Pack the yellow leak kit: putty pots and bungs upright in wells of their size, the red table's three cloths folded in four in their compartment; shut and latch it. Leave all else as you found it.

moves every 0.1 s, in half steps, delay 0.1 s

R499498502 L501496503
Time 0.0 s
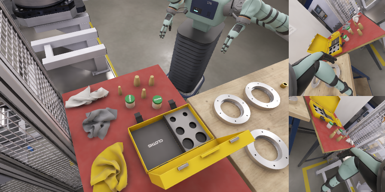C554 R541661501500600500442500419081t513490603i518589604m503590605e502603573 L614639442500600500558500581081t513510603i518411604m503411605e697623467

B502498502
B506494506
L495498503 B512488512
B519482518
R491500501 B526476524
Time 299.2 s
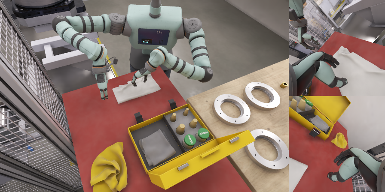C554 R456670382501600500510500400032t513517605i518561605m503562605e399623456 L498683412500600500593499537044t513489604i518432605m503432605e587669418

hold
R502496501 L502496501
hold
hold
Le516462490
Le529422482
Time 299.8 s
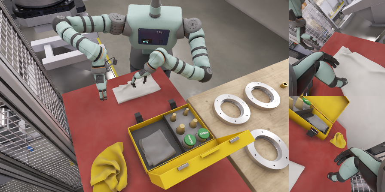C554 R456670381500600500509500400034t513516605i518563605m503563605e399623455 L498683411500600501593500536044t513489604i518432605m503432605e589665417

L503496503e526406485
Le522402490
Le514400496
Le510408501
Le503444503
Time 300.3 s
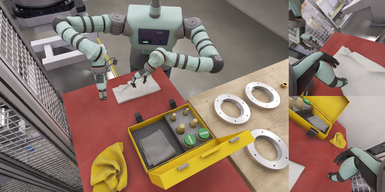C554 R456670381500600500509500400034t513516605i518563605m503563605e399623456 L498683411500600500593500536044t513489604i518432605m503432605e594639415

hold
hold
hold
L499502504
L493506508500498500500
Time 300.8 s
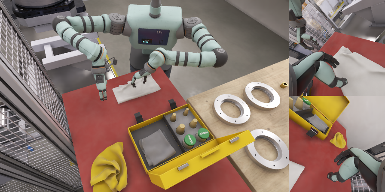C554 R456670381500600500509500400034t513516605i518563605m503563605e399623455 L498683411500600500593500536044t513489604i518432605m503432605e594637415

L488512511500494500500
L486516512498494499500
L487516515498494499500
L488512513500494500500
L491510510
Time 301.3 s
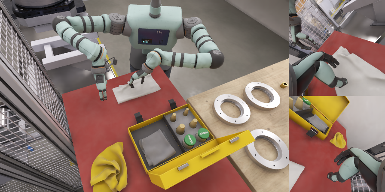C554 R456670381500600500509500400034t513516605i518563605m503563605e399623456 L494687414500600500591500541044t513489604i518432605m503432605e589639414

L496508507499498502500
L498502506
hold
hold
hold
hold
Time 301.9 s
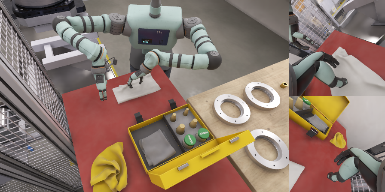C554 R456670381500600500509500400034t513516605i518563605m503563605e399623455 L493689414500600500591500542044t513489604i518432605m503432605e588640414

L504500501
L502504501
L501508503
L501510503
L501512503
L502514501
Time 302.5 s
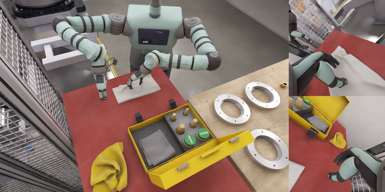C554 R456670381500600500509500400034t513516605i518563605m503563605e399623456 L493692414500600500591500542044t513489604i518432605m503432605e588642414

L502512501
L502510501
L501506503
L501504503
hold
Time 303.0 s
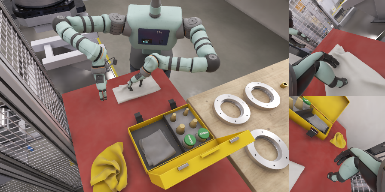C554 R456670381500600500509500400034t513516605i518563605m503563605e399623456 L492695414500600500591500542044t513489604i518433605m503432605e587644414

hold
Lt500496500i500503500m500502500
Lt500494500i500505500m500505500
hold
Lt500495500i500505500m500504500
Lt500496500i500505500m500504500
Lt500496500i500505500m500504500
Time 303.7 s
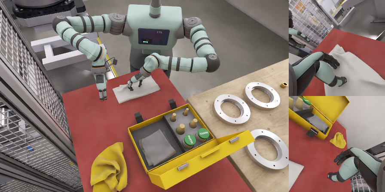C554 R456670381500600500509500400034t513516605i518563605m503563605e399623455 L492695414499600500591500542035t513484604i518437605m503437605e587644414

Lt500496500i500505500m500504500
Lt500496500i500505500m500504500
Lt500496500i500505500m500504500
Lt500496500i500505500m500504500
Lt500496500i500505500m500504500
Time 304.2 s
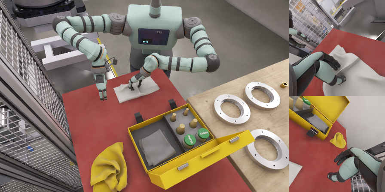C554 R456670381500600500509500400034t513516605i518563605m503563605e399623455 L492695414499600500591500542025t513480604i518444605m503443605e587644414

Lt500495500i500506500m500504500
Lt500495500i500506500m500504500
Lt500495500i500506500m500504500
Lt500495500i500506500m500504501
Lt500494500i500507500m500504501
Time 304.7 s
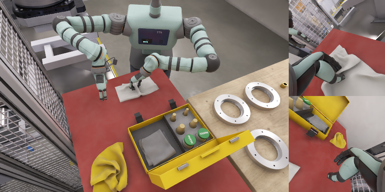C554 R456670381500600500509500400034t513516605i518563605m503563605e399623455 L492695414499600500591501542013t513476605i518450606m503449605e587644414

Lt500494500i500507499m500505500
Lt500494499i500509498m500506499
Lt500493499i500508497m500506499
Lt500497499m500505500
Lm500505500
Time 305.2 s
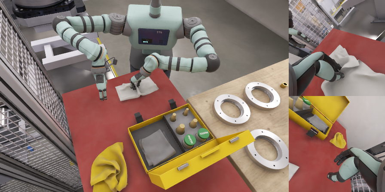C554 R456670381500600500509500400034t513516605i518563605m503563605e399623455 L492695414499600500591500542003t512472605i518457606m503455606e587644414

Li499500500m500506499
Lt501493498i499502499m500502499
Lt502482494i498508496m501504497
Lt503473489i498515493m501507495
Lt504471487i498517492m501509495
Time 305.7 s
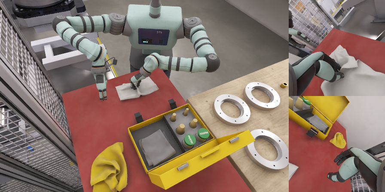C554 R456670381500600500509500400034t513516605i518563605m503563605e399623455 L492695414500600500591500542000t512471605i517458605m504458605e587644414

hold
R501498503
Lt503471487
hold
Li498517492m500510495
Li498517491
L502500501i498518491
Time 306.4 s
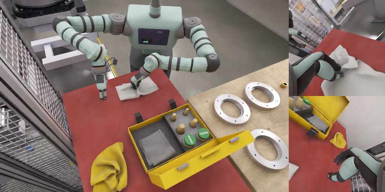C554 R456670381500600500509500400034t513516605i518563605m503563605e399623455 L492695414500600500591500542000t512470605i517459605m502458605e587644414

L502494501t504470486m502510495
L504486501
L504478501
L503470503
L501464503
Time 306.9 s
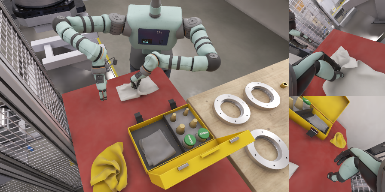C554 R456670381500600500509500400034t513516605i518563605m503563605e399623456 L493691414500600500591500542000t512470605i517458605m502459605e588641414

L502462501
L502462501
L504464501
L504468501
L501474503
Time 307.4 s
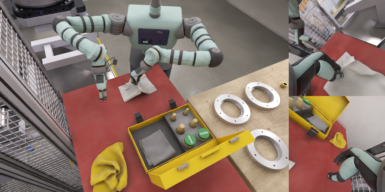C554 R456670381500600500509500400034t513516605i518563605m503563605e399623456 L493682414500600500591500542000t512470605i517458605m502459605e588634415

L501480503
L502486501
hold
hold
hold
L504486501500498500500
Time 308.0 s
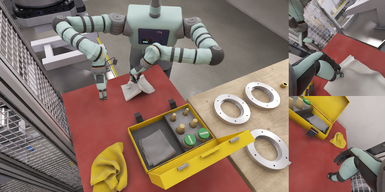C554 R456670381500600500509500400034t513516605i518563605m503563605e399623456 L493679414500600500591500542000t512470605i517458605m502459605e588633415

L504472499
L504458495500498500500
L504446493500496500500
L507436492500494500500
L508432488500494500500
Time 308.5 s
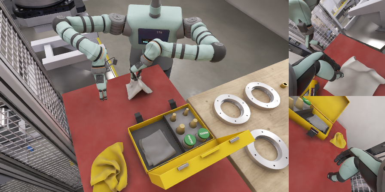C554 R456670381500600500509500400034t513516605i518563605m503563605e399623456 L493669412500600500589500545000t512470605i517458605m502459605e589625416

L509434478498488499500i498519490
L512440470497482501500
L513454464497476501500
L514466463497474501500
L515474461497472503500
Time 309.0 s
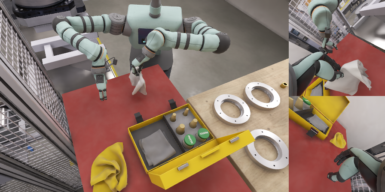C554 R456670381500600500509500400034t513516605i518563605m503563605e399623456 L496655404499600499581501558000t512470605i518459605m502459606e590615419

L514478463497472503500
L514480463497474501500
L512480462495472503500
L512480462495472503500
L514480463497474501500
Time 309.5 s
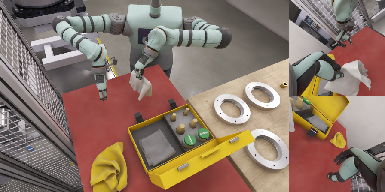C554 R456670381500600500509500400034t513516605i518563605m503563605e399623456 L499650392498600496563505577000t512470605i518459605m502459606e589611421

L514480463497472503500
L514482463495472503500
L514482463496474501500
L515484461496474501500
L515486459495472503500
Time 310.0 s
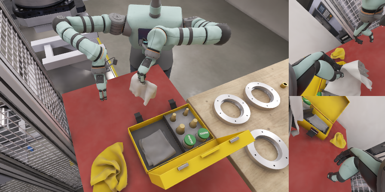C554 R456670381500600500509500400034t513516605i518563605m503563605e399623456 L502645381497600493541507591000t512470605i518459605m502459606e586607422

L515490459495472503500
L515494459495472503500
L516496457496472501500
L514496456494474500500
L514498456493474502500
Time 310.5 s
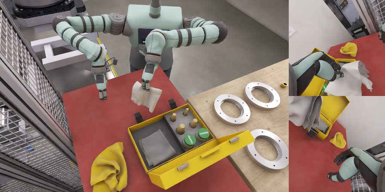C554 R456670381500600500509500400034t513516605i518563605m503563605e399623456 L506644369498599489516511598000t512470605i518459605m502459606e581606422

L516500457493472502500
L516500457494472500500
L516498457493474502500
L516500457493474502500
L516500457494472500500
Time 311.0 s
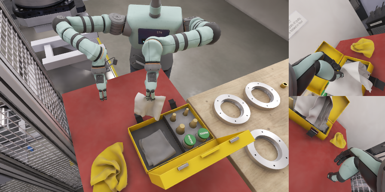C554 R456670381500600500509500400034t513516605i518563605m503563605e399623456 L510644355500599484491516598000t512470605i518459605m502459606e573608421

L516500457494474500500
L514498463495478503500
L512498470495480503500
L509498478496484501500
L506498487496490499500
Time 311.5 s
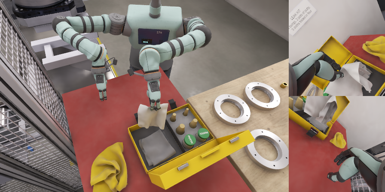C554 R456670381500600500509500400034t513516605i518563605m503563605e399623456 L513645344503598481469519593000t512470605i518459605m502459606e564611421

L506498496
hold
hold
hold
hold
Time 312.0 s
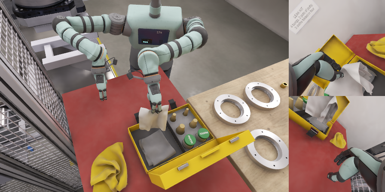C554 R456670381500600500509500400034t513516605i518563605m503563605e399623456 L513645343504598479467521592000t512470605i518459605m502459606e563612421

hold
hold
hold
hold
L501504503
L501514503
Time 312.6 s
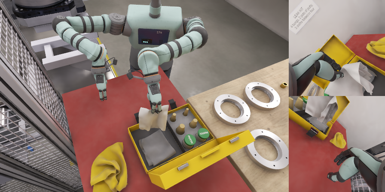C554 R456670381500600500509500400034t513516605i518563605m503563605e399623456 L513645343504598479467521592000t512470605i518459605m502459606e563612421

L502524501
L502530501
L503536503
L501538504
L496534513e497510497
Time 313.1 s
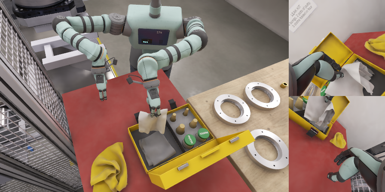C554 R456670381500600500509500400034t513516605i518563605m503563605e399623456 L513654343504598479467521592000t512470605i518459605m502459606e564616419

L491528527501500503500
L488520536
L488518538502498501500
L487518536
L488520532502500501500
